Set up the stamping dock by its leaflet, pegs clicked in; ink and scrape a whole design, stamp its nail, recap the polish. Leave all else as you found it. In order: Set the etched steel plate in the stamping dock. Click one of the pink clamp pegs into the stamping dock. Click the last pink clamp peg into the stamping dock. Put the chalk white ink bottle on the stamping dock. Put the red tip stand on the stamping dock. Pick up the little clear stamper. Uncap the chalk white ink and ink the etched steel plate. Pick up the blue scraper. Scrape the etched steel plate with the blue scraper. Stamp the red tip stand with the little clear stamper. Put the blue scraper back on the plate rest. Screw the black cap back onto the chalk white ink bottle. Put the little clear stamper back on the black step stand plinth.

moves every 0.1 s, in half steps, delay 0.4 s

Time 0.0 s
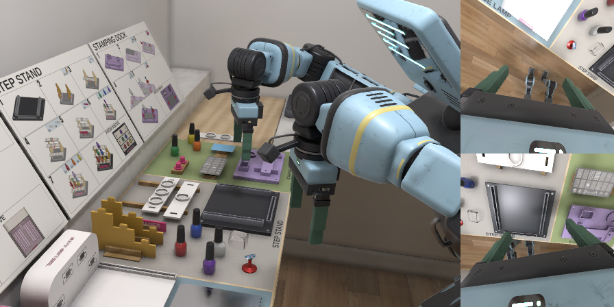C523 R516621540499600500484500599110e564578598 L541612437500600500484500599110e585569376

hold
R500496500e496508501 L500494500e496508499
R500484500e491518501 L500482500e488516498
R500468500e490514499 L500470500e485514500
R502456501e491504495 L502458501499500502500e486504504
R503448499e490498491 L502448501e489494507
R501450498e490492491 L500448500e491486510
R500456500500500500500e494486492 L500454500e493482508
R500458500e496482492 L500456500e496476507
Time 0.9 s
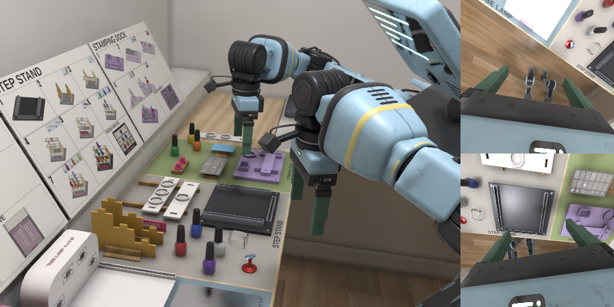C523 R516614540499600500484500599110e562580597 L541605437500600499484501599110e582571376

R500458500e496480492 L500458500e498474508
R500462500e497482491 L500462500e498478508
R500470500e498486493 L500470500e498482506
R500470500e498488493 L498470499e498482506
R500470500e497488491 L498470499e498482506
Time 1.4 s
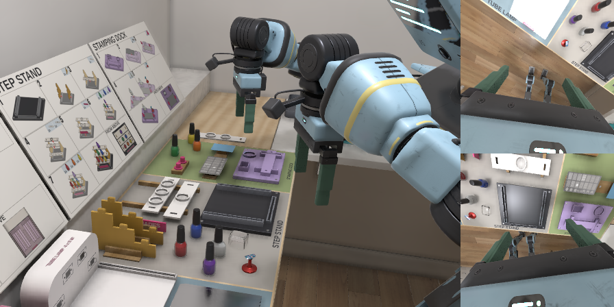C523 R516602540499600500484500599110e561577595 L541593437500600499484501599110e581567378

R500476500e500482494 L499474502e498484506
R499486497e503478497 L500484500501500498500e498492506
R498498499501500498500 L500498500e497506503
hold
hold
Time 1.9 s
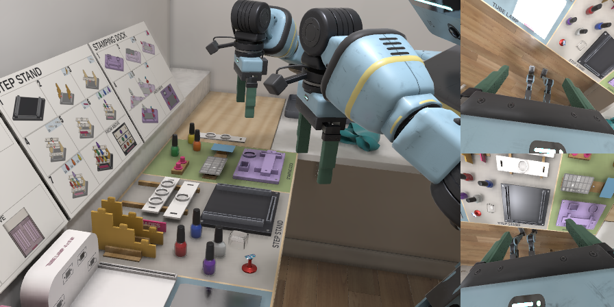C523 R516592540499600500484499599110e560572593 L541583437500600499484501599110e580561380

hold
hold
B500499498
B503496492
B506491483
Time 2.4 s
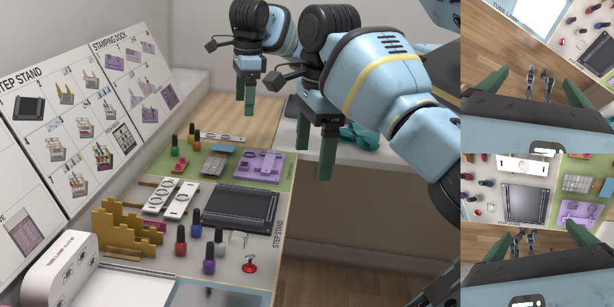C523 R516592540500600501484499599110e560571592 L541583437501600500484500599110e580562381

B509485472
B512479462
B514474453
B516470446
B518468441
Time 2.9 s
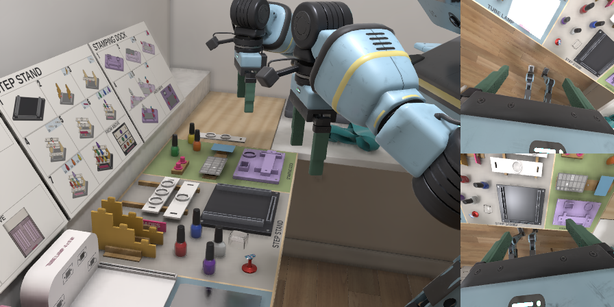C523 R516592550499600501489499599110e563571600 L536583446500600500489500599110e572562388

B519466437
R500500500 B520464434
B520463433
B519464434
B518465436
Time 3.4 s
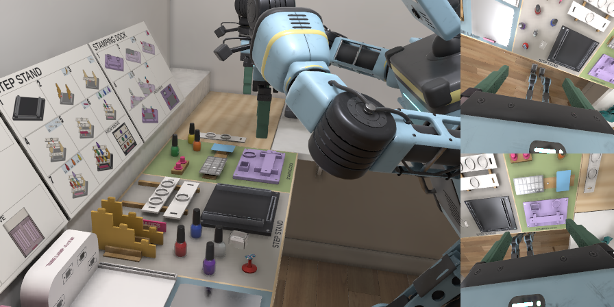C523 R521592594500600501510499599110e578571633 L519583489501600500510500599110e542561424

B517468441
B516471447
B514475454
B512480463
B509485472
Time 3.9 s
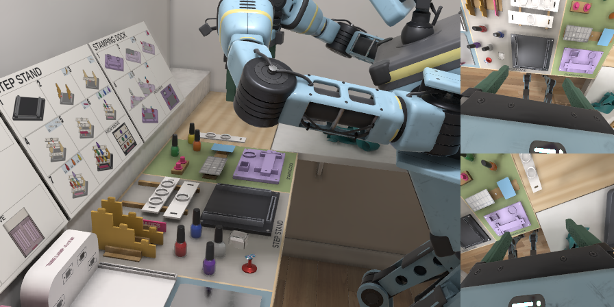C523 R539592643500600501534500594110e604571667 L511583542500600499534501594110e517561473

B505491482
B502496492
hold
hold
hold
